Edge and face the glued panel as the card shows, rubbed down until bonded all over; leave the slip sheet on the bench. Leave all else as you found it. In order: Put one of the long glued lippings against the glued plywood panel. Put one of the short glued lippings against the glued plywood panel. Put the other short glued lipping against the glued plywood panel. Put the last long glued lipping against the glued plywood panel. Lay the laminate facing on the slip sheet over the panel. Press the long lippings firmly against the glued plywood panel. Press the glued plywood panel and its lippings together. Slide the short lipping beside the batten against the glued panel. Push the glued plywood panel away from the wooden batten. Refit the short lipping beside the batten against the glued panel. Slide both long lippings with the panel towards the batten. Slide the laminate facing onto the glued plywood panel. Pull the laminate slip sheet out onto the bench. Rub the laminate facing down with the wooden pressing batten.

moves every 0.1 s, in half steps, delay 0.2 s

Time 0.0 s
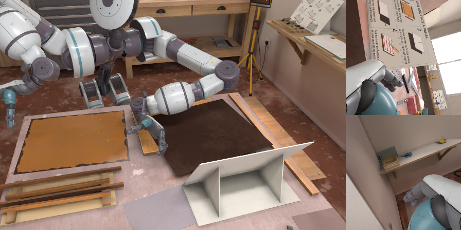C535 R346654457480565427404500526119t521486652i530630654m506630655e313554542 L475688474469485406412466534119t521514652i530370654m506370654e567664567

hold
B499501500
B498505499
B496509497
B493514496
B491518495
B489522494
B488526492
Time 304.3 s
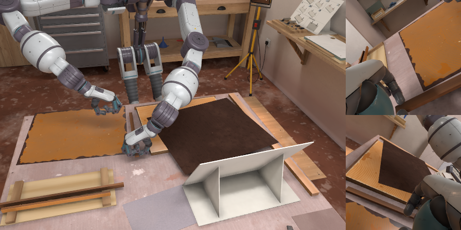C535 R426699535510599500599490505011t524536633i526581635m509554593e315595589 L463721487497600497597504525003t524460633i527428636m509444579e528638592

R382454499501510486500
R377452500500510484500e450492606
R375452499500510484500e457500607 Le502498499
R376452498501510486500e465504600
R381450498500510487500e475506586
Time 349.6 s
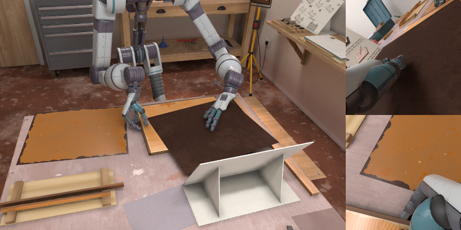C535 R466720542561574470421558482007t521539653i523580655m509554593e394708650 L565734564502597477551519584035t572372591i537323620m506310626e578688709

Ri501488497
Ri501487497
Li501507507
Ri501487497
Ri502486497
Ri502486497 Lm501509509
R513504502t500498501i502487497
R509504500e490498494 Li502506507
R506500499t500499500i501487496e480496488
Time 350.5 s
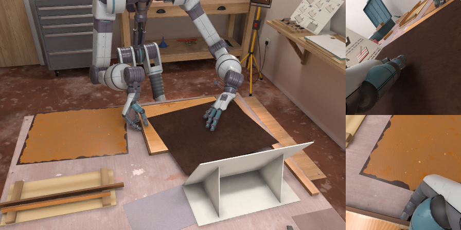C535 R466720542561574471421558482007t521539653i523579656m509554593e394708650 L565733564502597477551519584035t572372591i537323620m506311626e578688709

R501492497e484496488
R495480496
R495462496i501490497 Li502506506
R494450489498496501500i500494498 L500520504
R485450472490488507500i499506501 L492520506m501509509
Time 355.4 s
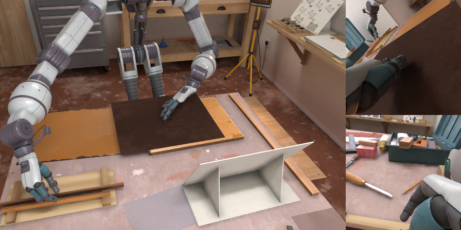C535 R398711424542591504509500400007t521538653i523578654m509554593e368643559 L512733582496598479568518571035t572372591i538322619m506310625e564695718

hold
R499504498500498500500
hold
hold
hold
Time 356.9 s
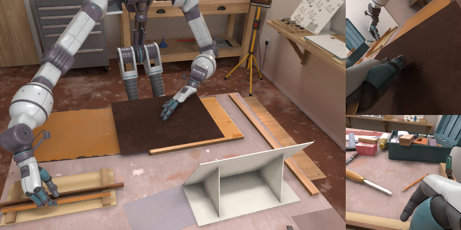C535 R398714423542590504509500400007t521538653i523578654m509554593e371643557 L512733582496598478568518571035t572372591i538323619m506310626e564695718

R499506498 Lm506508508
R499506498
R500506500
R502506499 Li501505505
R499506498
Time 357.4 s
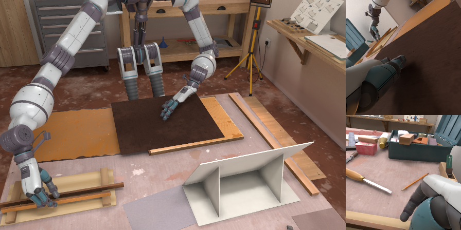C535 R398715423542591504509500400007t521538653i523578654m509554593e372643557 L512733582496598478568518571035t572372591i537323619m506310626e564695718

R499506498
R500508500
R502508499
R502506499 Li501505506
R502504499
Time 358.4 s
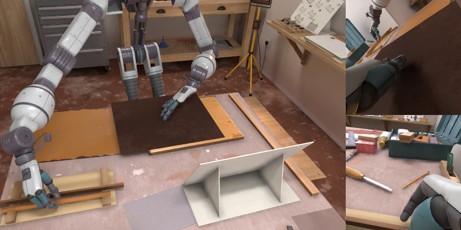C535 R398718423542591504509500400008t521538654i523578654m509554593e373644557 L512733582496598478568518571035t572372591i538323620m506310626e564695718

Rt500500499
Lm506508508
Lm506507508
hold
Lm506508509
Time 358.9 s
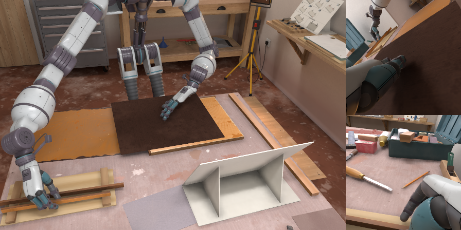C535 R398718423542591504509500400008t521538653i523578654m509554593e374643556 L512733582496598479568518571035t572372591i538323619m506311625e564695718

R501502497
R501502493
R502502490 Li501505505
R502502492
R503500494 Lm505508509
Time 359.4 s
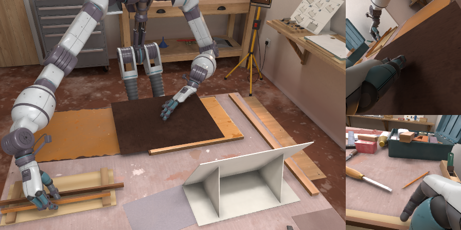C535 R398718422542590504509500400008t521538653i523578654m509554593e376642555 L512733582496598479568518571035t572372591i538323619m507310626e564695718

R500492496
R499486498
R498484501
R499478503500502500500 Lm505508508
R499470503
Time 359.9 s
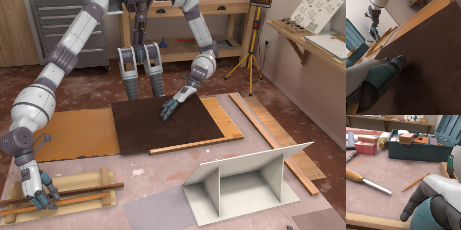C535 R399715421542591504509500400008t521538653i523578654m509554593e375642555 L512733582496598478568518571035t572372591i538323619m506310626e564695718

R500468504500500500500
R499470503 Lm505508508
R499478503
R500490500
hold
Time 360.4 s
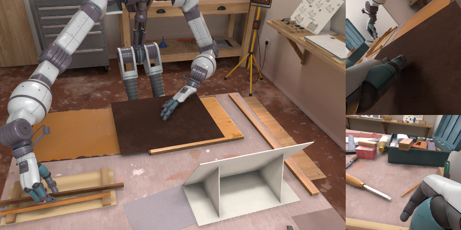C535 R399707423542591504509500400008t521538653i523578654m509554593e368642558 L512733582496598478568518571035t572372591i538323619m506310626e564695718

R502500499
hold
hold
R499508498i500501500
R499516498500498500500 Li501504505
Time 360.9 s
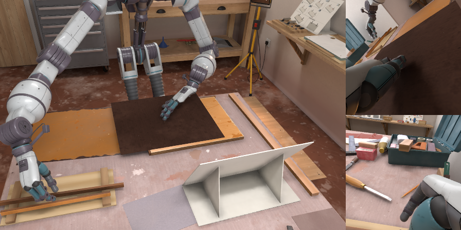C535 R399707423542591504509500400008t521538653i523578654m509554593e367642558 L512733582496598478568518571035t572372591i538323619m506310626e564695718

R500526500500496500500t500503500i500498500m500500499
R498532501500496500500t500500501i500501500m499500500
R500530500t500499500
R500524500t500504499i500497499m500500499
R500518500t500502500i500501501m501500500
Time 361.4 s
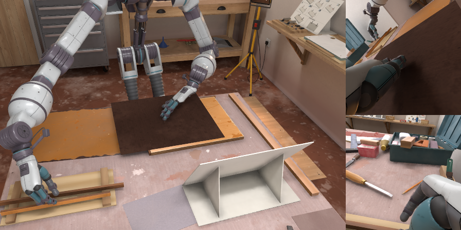C535 R398713423542591505511500401008t521538653i524578654m508554593e372643557 L512733582496598478568518571035t572372591i538323619m506310625e564695718

R500518500t501500500
R501518497t500503499i500498499m500500499
R501518497t500499500i500499500m499500500 Lm505508509
R500514500t500502500i500497500
R498510501t501505499i501494499m500500498
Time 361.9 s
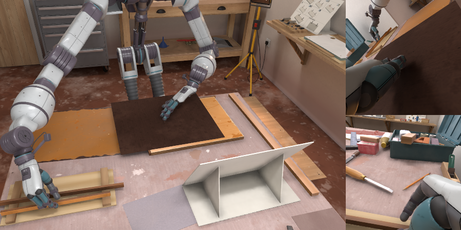C535 R399718423542591505511500401004t522541653i524577654m508554592e375643555 L512733582496598479568518571035t572372591i538323619m506310625e564695718

R497506499t501510498i502489497m500500496
Rt500498501i500502501m500500501
Rt499495501
Rt499493501i499506501m500500503 Lm504508509
Rt499500500i500499500
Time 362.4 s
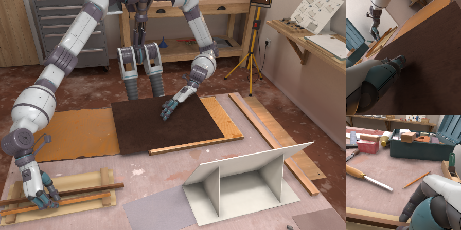C535 R398718423542591504511500401002t522542653i524575655m508554592e376643555 L512733582496598478568518571035t572372591i538323619m506310626e564695718

Rt500505500i500494500 Lm504508508
Ri500495500 Lm504509509
Rt500505500i500494500 Li501505505m505509508
Rt500504500i501495500
Rt500502499i501496499
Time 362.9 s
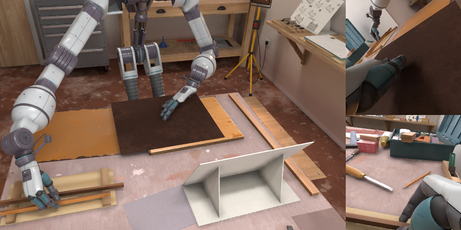C535 R398718423542591504511500401000t521544653i524572655m508554593e376643555 L512733582496598478568518571035t572372591i537323620m506311626e564695718

Rt501506498i502492497m500500497
Rt501511496i502488495m500499496 Lm505509509
Lm505510510
Rt501512496m500500496
Rm500500496 Lm505508509
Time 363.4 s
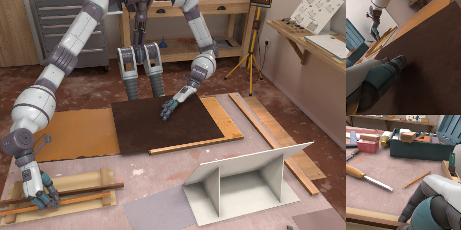C535 R398718423542591505511500401000t521545653i525570655m508554589e376643555 L512733582496598479568518571035t572372591i537323619m506311626e564695718

Ri502488496m500500496
Rm500500496 Li501504505m505510510
Lm505509510
R500494500m500500496
R500486500
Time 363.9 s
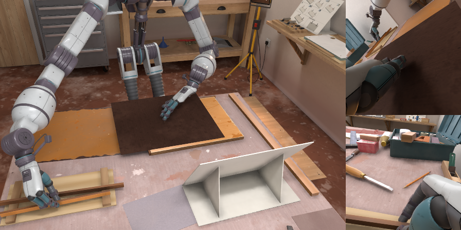C535 R398718423542591505511500401000t521546653i525570655m508554583e376643555 L512733582496598478568518571035t572372591i537323620m506311626e564695718

R499474498m500501497e481490503
R500464500500498500500e475488504 Lm505508509
R504460507500494500500e464494513 Lm505508508
R510468524500490500500m500501499e453506523 Li501504504
R524474553498478501500 Lm505509509
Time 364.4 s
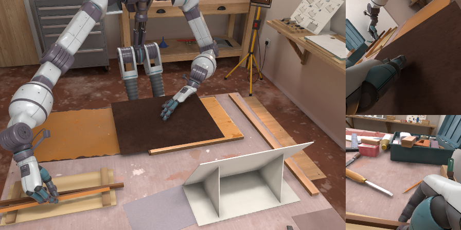C535 R399710424541591506514500401000t521546653i525570655m508555580e369642558 L512734582496598478568519571035t572372591i537323620m506310626e564695718

R534480581498466501500 Lm505509509
R542492604498456501500
R547494613498452501500
R550496619501450502500
R551496618501450502500t502510497e451500540
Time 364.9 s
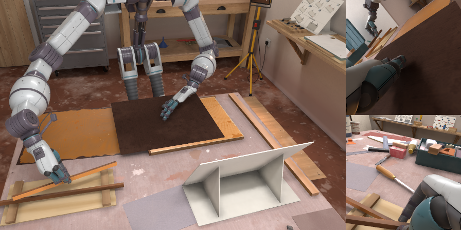C535 R408706447535593515543498410000t521546653i525570655m508556579e351646571 L512733582496598478568519571035t572372591i537323620m506311626e564695718

R551496618500450500500e457496534
R552496619501450502500
R551496618501450502500 Li502504504
R553498617501450502500 Lm504508508
R557498615501452502500
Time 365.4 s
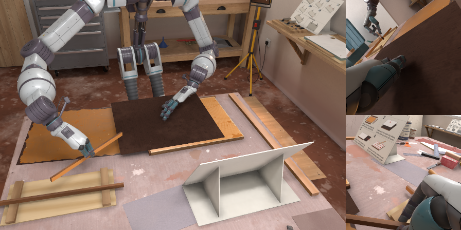C535 R423705484520594526581499442000t522546653i525570655m508556579e339645581 L512733582496598478568518571035t572372591i538323619m506310626e564695718

R563500609501452502500
R578504599503454501500
R594510586504456500500e536524483
R604512576504458498500
R607512570502460499500 Li502504505m505508509
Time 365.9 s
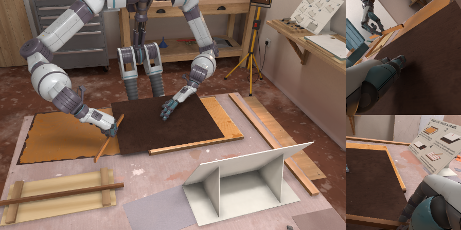C535 R440706510507595531597500476000t522546653i525570655m508556579e339648583 L512733582496598479568518571035t572372591i538323619m506310625e563695718

R606516568502460499500
R599516563502464499500
R573520547502474499500
R546526530502484499500
R520528512502492499500 Lm504509510
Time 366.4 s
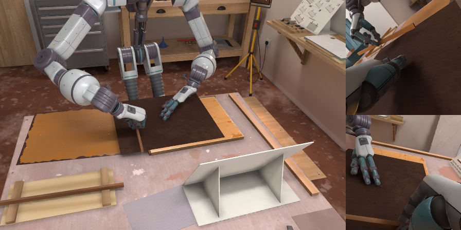C535 R465710527497595532600500510000t522546653i525570655m508556579e356658576 L512734582496598479568518571036t572372591i538322619m506310625e564695718

R505530502 Li501505505
R500524500t503511497
R500516500500500500500 Lm504508508
R499508498 Li501504505
hold
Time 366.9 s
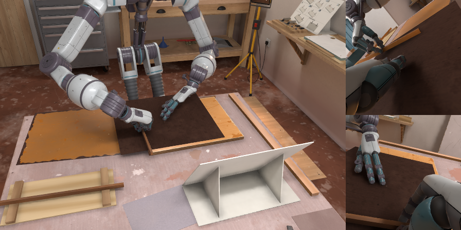C535 R468716529496595532599500513000t522545653i525570655m508556579e360661577 L512733582496598478568518571035t572372591i538323619m506310626e564695718

Lm504509508
hold
hold
Li501504504m504508509
hold
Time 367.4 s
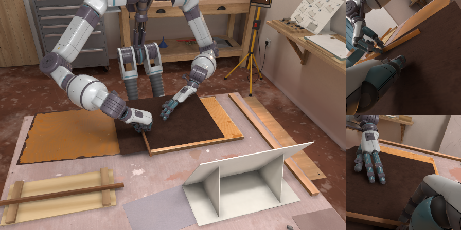C535 R468717529496595532599500513000t522546653i525570655m508556579e360661577 L512733582496598479568518571035t572372591i537323620m506311625e564695718

R502504499
R502506499 Lm504509510
R499508498
R499508498 Li502505505
R500508500
R500508500
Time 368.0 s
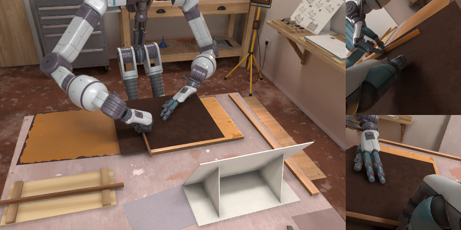C535 R468718529496595532599500513000t522546653i525570655m508556579e360662577 L512733582496598478568518571035t572372591i537323619m506310626e564695718

R499506498
R499506498 Li502505505
R500510500
R499502498 L499500498500500500500i501505506
R500500500 Lm505509509
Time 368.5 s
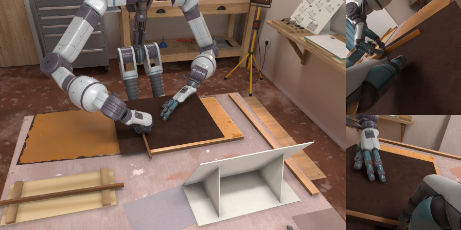C535 R468719529496595532599500513000t523546653i525570655m508556579e360662577 L512733582496598478568518571035t572372591i538323619m506310626e564695718

Li500503504
Li500500501m501505505
L501506502m501504503
Li499499499m500503503
R500502500t502509497i501490497 Li499499499m500502502
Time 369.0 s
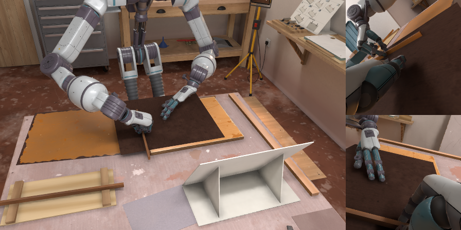C535 R468719529496595532599500513000t523546653i525570655m508556579e360662577 L511733582495597476567521571032t572372591i539326624m509315630e564695719

Rt500504499i500496499 Li499499498
Rt500499500i501500500 Lm500502502
Ri500501500 Li500500499m500501501
Rt500499500 Li500499497
Rt500499500i499501500 Li500498496m499500500
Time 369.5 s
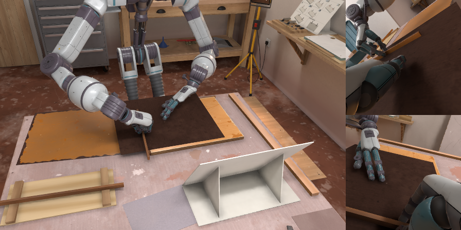C535 R468719529496595532599500513000t522544653i525572655m508556579e360662577 L511733582495597477568520571032t572372591i537325623m507313629e564695719

Rt500497500i500502500 Li500498496
Rt500493500i499507499m500500502 Li500498495m499499500
Rt500492500i499508499m500498505 Lm500499499
Rt499492500i499505499m500499509 Li501499496
Rt499494500i500501500m500500506 Lm500499499
R500498500m500500503 Li500499501m500501500
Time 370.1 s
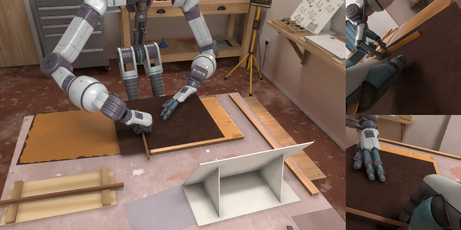C535 R468719529496595532599500513008t522538653i524579654m508555582e360662577 L511733582496597477568520571035t572372591i537324619m506311627e564695719

R500494500t499498501m500500503 Lm500501501
R500484500t499502500m500500503 Li500501502
R500478500t500504500 Li500501501
R499474498499506498500m500500503
R498474496498512496500
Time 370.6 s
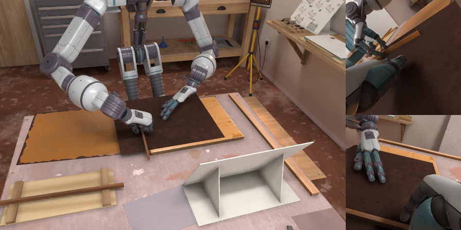C535 R468715529496595532599500513011t521535653i524579655m509555590e360661577 L511733582496597478568519571035t572372591i538323619m506310625e564695718

R493478490496530493500i499500500m500500502 L500502500
R489482483494550485500m500500502
R484488479491566480500m500500501 Li500501501
R483490477489576479500
R484490479489576479500 Lm499502502
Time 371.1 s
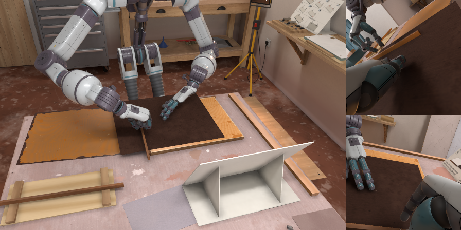C535 R467710526512595528599492485009t521537653i523579655m509554593e346659586 L512733582496597478568519571036t572372591i538322619m507310625e564695719

R488490482489570479500
R492492484489566479500e468530585
R493494488488562482500e501570599
R494494489489558483500e533602614
R493496490492560484500e554608614 Lm500501501
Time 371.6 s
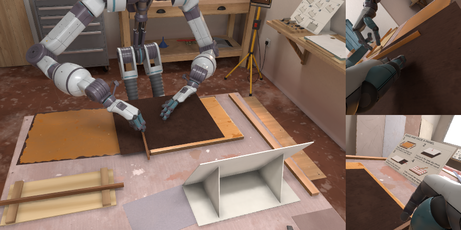C535 R465707519540591503566473430009t521537653i523579655m509554593e335665607 L511733582496597478568519571035t572372591i538323619m506311626e564695719

R493496490492562486500e569600608
R496498493493562488500e586596602
R502502504499568489500e606594593
R506504515507576492500e616584574
R509504525514580492500e616566543
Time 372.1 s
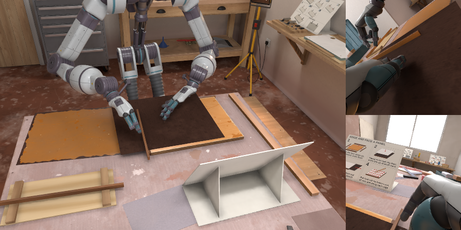C535 R464704516546585474515463408009t521537653i523579655m509554593e353690634 L511733582496597478568519571035t572372591i538323619m506310626e564695719

R511502528519584492500e607548502 Li500500501
R514506531520584494500e605536471
R513506529520580494500e631538478
R513506529522580495500e666540497 Li500502502m501501502
R515506533524582494500e686532501 Li500503503
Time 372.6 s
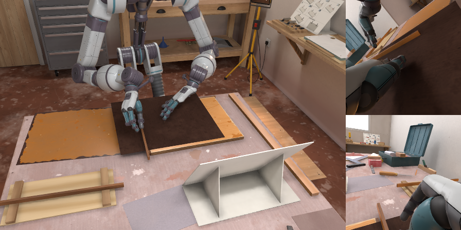C535 R465705522529586459445480419009t521537653i523579655m509554593e383703636 L511733582496597478568519571035t572372591i538322619m506310625e564695719

R517502532524580494500e680516493
R515506528522576495500e662500486 Li500500499
R513504520519562497500e637492493 Li501500500m501500500
R508502516515542499500e617490510
R506502511509522500500e578492515
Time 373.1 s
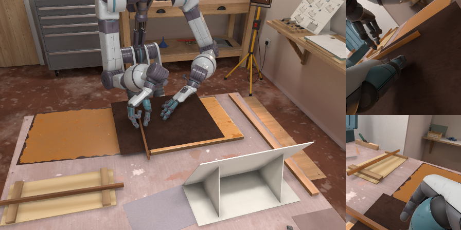C535 R467707530508593464403499477009t521537653i523579655m509554593e425707637 L512733582496597478568519571035t572372591i538323619m507310626e564695719

Li500501501
R501502502502502504500 Lm500501500
hold
Lm500502501
R500504500500502500500 Lm500502502
